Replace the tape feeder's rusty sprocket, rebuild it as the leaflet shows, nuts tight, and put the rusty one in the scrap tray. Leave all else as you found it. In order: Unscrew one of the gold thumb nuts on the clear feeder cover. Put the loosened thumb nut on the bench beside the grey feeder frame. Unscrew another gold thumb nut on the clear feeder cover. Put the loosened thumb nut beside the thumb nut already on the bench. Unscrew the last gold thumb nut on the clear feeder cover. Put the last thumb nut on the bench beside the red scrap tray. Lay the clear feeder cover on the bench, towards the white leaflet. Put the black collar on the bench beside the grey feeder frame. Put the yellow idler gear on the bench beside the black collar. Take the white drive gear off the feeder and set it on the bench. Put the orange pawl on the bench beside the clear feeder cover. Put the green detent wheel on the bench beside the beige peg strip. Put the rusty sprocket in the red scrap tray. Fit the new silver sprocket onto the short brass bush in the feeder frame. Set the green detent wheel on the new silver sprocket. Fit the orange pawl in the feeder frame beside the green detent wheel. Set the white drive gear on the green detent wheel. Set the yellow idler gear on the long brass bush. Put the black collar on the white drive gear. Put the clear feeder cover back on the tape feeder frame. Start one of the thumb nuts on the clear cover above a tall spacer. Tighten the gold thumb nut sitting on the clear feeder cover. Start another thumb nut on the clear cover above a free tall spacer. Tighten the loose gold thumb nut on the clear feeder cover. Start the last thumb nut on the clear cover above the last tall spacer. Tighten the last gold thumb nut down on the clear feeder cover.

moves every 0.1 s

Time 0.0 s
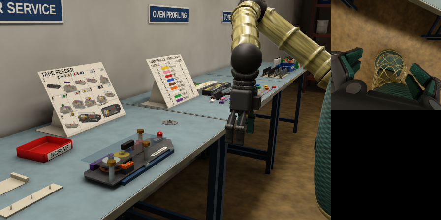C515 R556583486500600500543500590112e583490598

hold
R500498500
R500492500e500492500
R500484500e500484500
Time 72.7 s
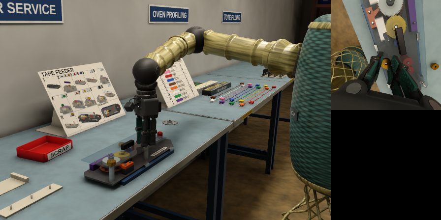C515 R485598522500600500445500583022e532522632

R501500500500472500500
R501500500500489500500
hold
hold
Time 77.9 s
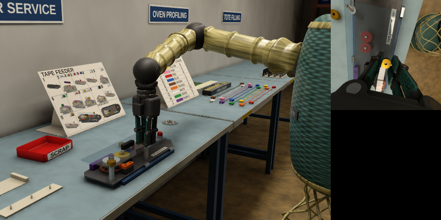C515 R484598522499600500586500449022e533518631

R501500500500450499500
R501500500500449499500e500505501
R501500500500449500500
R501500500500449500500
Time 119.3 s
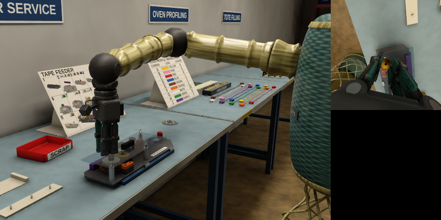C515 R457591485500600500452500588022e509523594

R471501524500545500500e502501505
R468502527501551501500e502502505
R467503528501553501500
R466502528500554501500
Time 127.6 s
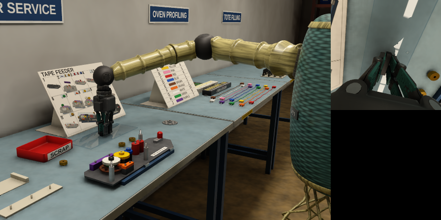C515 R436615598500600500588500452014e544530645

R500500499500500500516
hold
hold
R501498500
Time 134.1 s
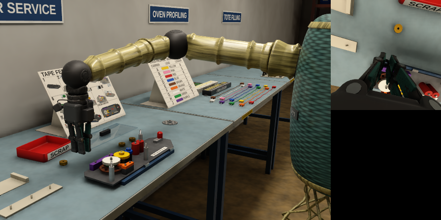C515 R432599504501600500548500588013e509526596

R483528503
R493534501
R498533501501500501500
R501524500
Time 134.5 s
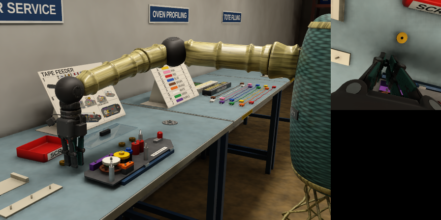C515 R428613505501600500548500587013e508532593

R501513499
R501506499
hold
hold
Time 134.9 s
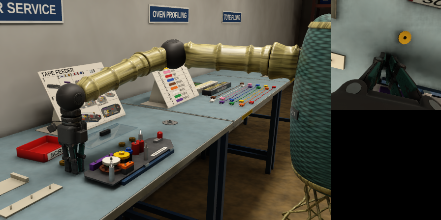C515 R428616505500600500548500587013e507534593

R500500500500500500517
hold
hold
hold
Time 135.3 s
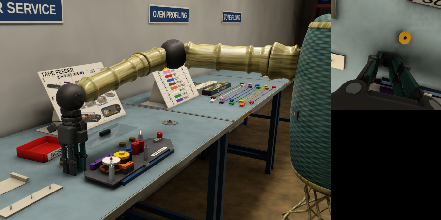C515 R428617505500600500548500587030e507534593

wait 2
R500499499
R500494499
R500488500
R500479500
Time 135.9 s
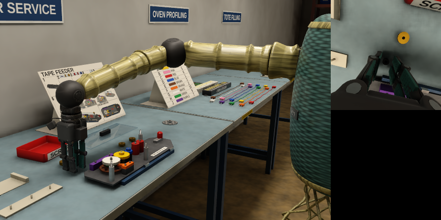C515 R428613505500600500548500587030e508533593

R501473500
R505469500
R511470501
R521477502e509491517
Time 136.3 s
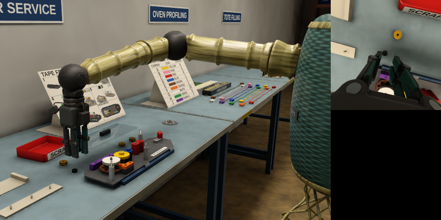C515 R431600506500600500548500587030e509526596

R531487503e511494521
R540493505e514492525
R547494505e517493529
R550496505
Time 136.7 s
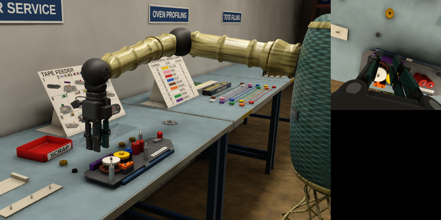C515 R449597509499600500548500588030e515523607

R547497504
R538499503
R528501503
R517509502
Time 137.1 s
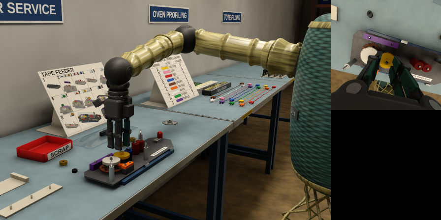C515 R464597511499600500548500588030e520521616

R508515501
R503515499
R501510499
R500505500
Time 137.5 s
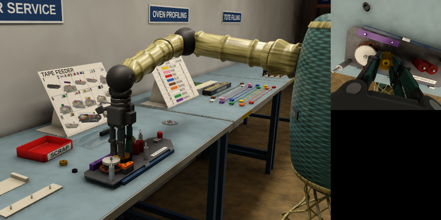C515 R465602511500600500548500587030e520523616

hold
hold
hold
R501500499500500500478
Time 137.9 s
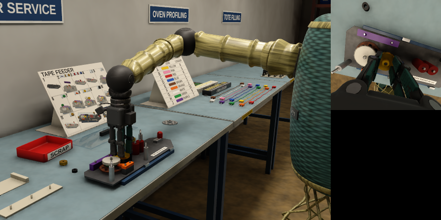C515 R465603511500600500548500587030e520523616

hold
hold
hold
hold
hold
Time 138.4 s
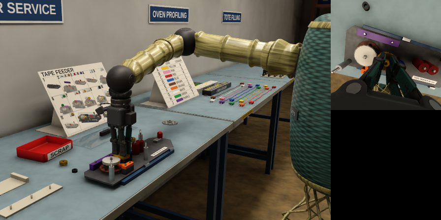C515 R465603511500600500548500587013e520523616

R500494500
R500487500
R499480499e502495502
R496478499e501494500
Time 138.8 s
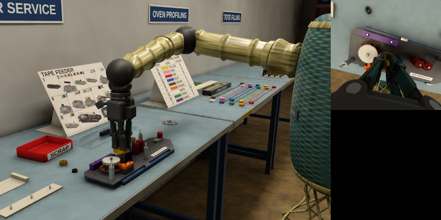C515 R465596511500600500548500587013e521521617

R488485498
R479494496
R467500493
R458502491
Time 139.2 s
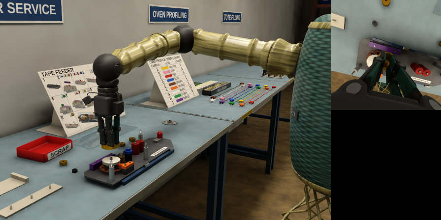C515 R454594508501600500548499588013e518520611

R453503491
R450503491
R449503491e482510468
R449503491
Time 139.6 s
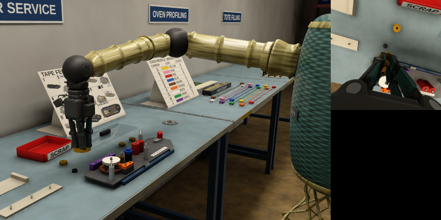C515 R432595503502600500548499588013e510523597

R450506491
R452509491
R459520492
R468531494
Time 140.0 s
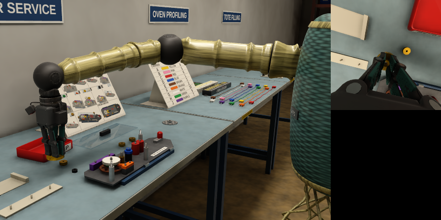C515 R413602499502600500548499587013e504528580

R480535496
R492532498
R498523500
R500514501
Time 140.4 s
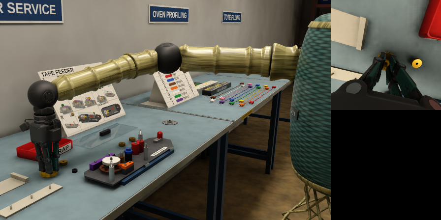C515 R409614498500600500548500587013e502536574

R500506500
hold
hold
R501500499500500500540
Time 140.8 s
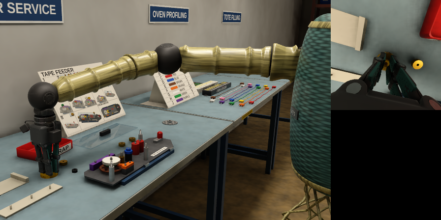C515 R409615498500600500548500587013e502537574

R501500499500500500540
R500500500500500500540
R500499500500500500525
R500499500
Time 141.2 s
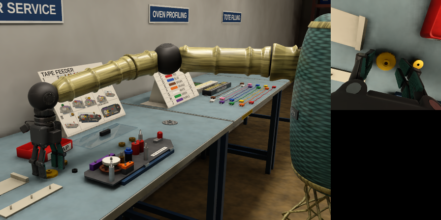C515 R410615498500600500548500588064e502537574

hold
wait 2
R500497500
R500491500
R502480499
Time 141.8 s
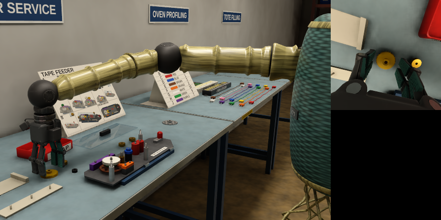C515 R410612498500600500548500588064e502536574

R506468499
R516465500
R530472500
R541482499
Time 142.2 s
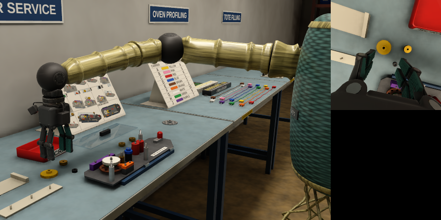C515 R419599499499600500548500587064e504527581

R548491498
R551496498e514496533
R553497498e514497531
R552497498
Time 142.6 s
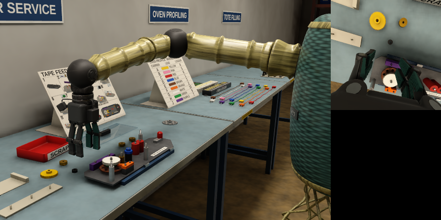C515 R441597499499600500548500587064e509524596

R550496498
R542499498
R531503499
R519510500
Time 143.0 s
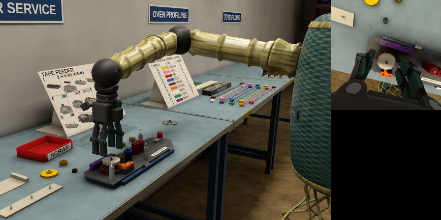C515 R457597499499600500548500588064e514521604

R509518499
R503519499
R501515499
R500508500
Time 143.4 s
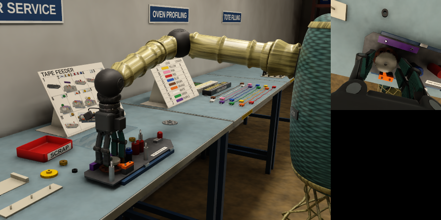C515 R459604499500600500548500587064e513524605

R500503500
hold
hold
hold
R501500500500500500481
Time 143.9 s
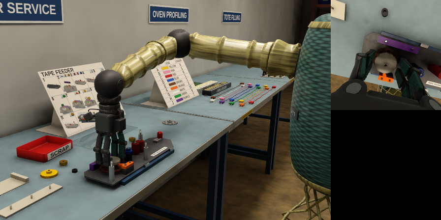C515 R459605499500600500548500588063e513524605

hold
hold
hold
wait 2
R500493500500500500490
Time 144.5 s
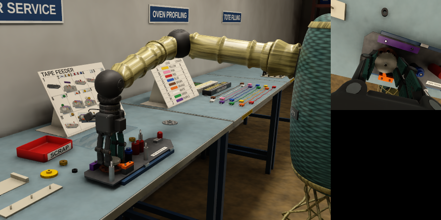C515 R459605499500600500548500588052e513524605

R500487500
R499481501
R497479503e502494502
R491486509
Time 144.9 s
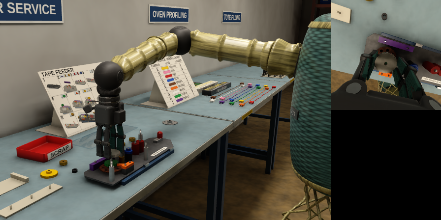C515 R458597500500600500548500588052e514521606

R484496517
R476501526
R471503533
R468506536
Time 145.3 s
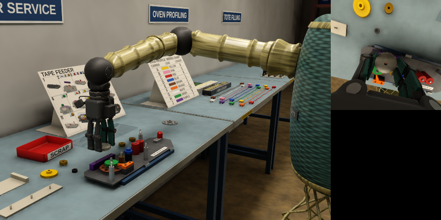C515 R448597510501600500548500588052e516522609

R467510537
R471521532
R478532525
R487537514e498522500
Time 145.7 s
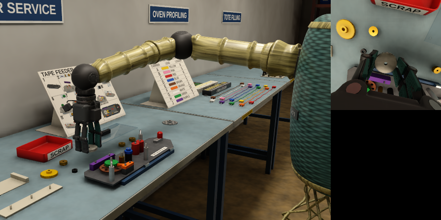C515 R435606524501600500548500588052e516527610

R494533505
R499525500
R501514499
R501505499
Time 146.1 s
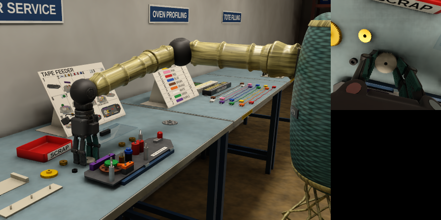C515 R433616525500600500548500587052e516533610

R501502500
hold
hold
R501501500501500500515
R501500500501500500512
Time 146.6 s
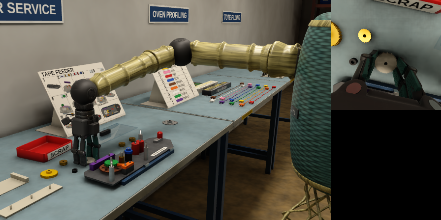C515 R433617525500600500549500587052e516533610

hold
R500498499
R500493499
R500485499
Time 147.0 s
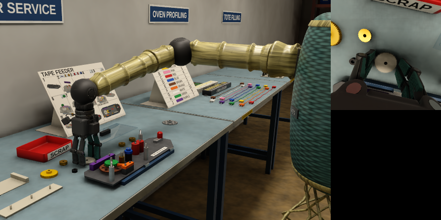C515 R433616525500600500549500587064e516533610

R503472497
R508462493
R518464485
R528472476
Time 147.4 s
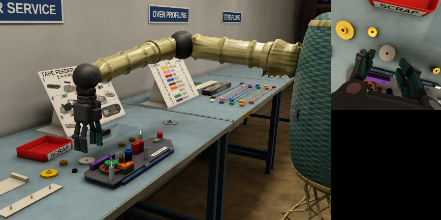C515 R437602522499600500548500587064e517525611

R536484470
R540492467e500495499
R542496465e499498498
R542497465499500499500e497498495
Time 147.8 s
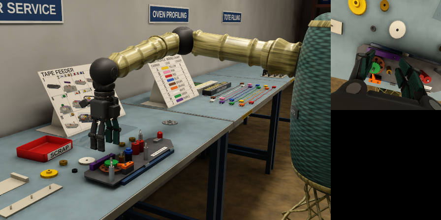C515 R455597509499600501548500587064e517522611

R539497468
R535498472
R525503479
R516510487
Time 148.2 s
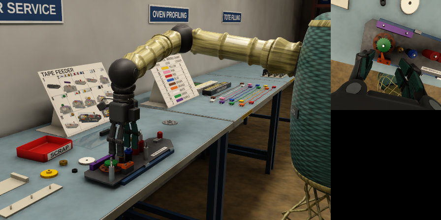C515 R470597498499600500548500587064e516520608

R508518494
R503523498
R500519499
R500512499
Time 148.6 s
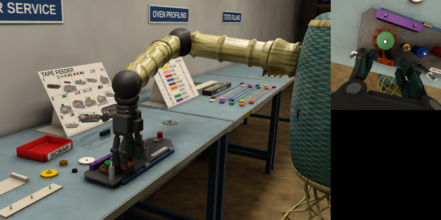C515 R472605497500600500549500587064e515524607

R500506499
hold
hold
hold
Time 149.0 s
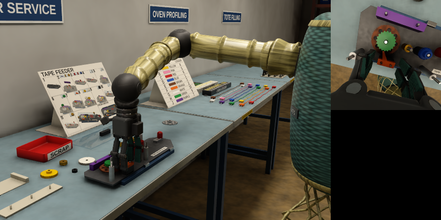C515 R472607496500600500548500587064e515524607

R501499500500500500472
hold
hold
hold
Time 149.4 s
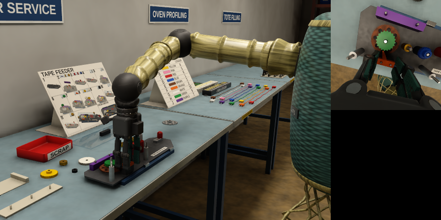C515 R472606496500600500548500587043e515524607

hold
hold
R500500500500500500490
hold
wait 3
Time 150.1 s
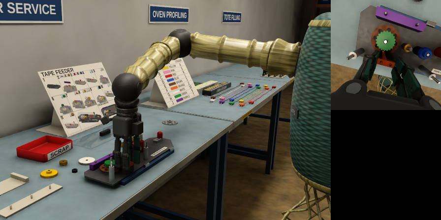C515 R472606496500600500548500587043e515524607

R500494500
R500487500e501497501
R500479500
R499477502
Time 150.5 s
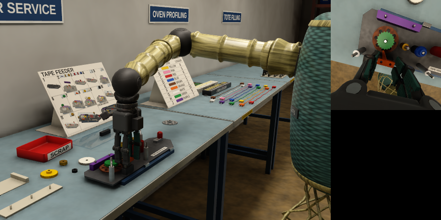C515 R472601497500600500548500587043e515522608

R496482508
R492491516
R486497528
R483501537
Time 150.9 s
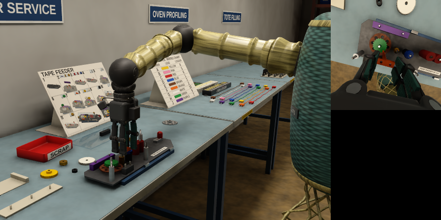C515 R468596504500600500548500588043e518520612

R480502543e516506524
R479503546e516508523
R478503547
R478503547
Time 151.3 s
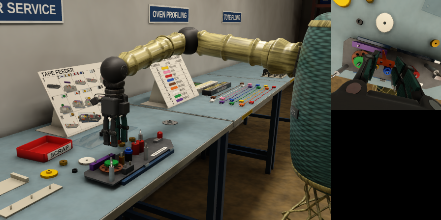C515 R458597523500600499548500588043e525522623

R478504547
R479508545
R482520539
R486531530e504516506
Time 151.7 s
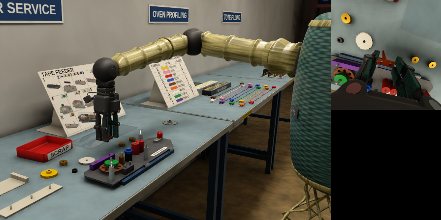C515 R448602542501600499548500588043e530525629

R491535518e501519503
R496531507e499515500
R500522501e498509499
R501513499e499507499
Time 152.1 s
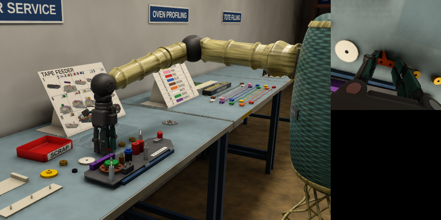C515 R445616547500600500548500587043e530531630

R500505499
hold
hold
hold
hold
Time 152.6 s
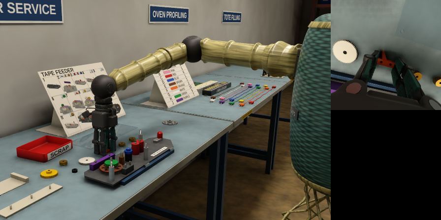C515 R445616547500600500549500587043e530532630

R501501499500500500514
R501500499500500500511
hold
R500498500
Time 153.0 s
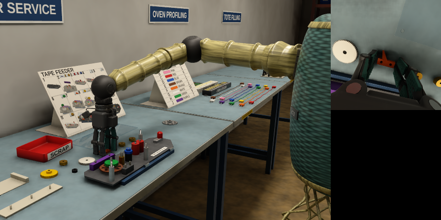C515 R445616547500600500548500587054e530532630

R500492500
R500484499
R501472495
R503463489
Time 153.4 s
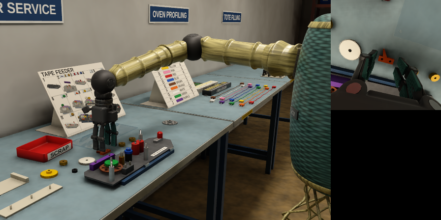C515 R445610547500600500548500587054e530528630

R506465475
R508474462e488491486
R510486453
R511494448
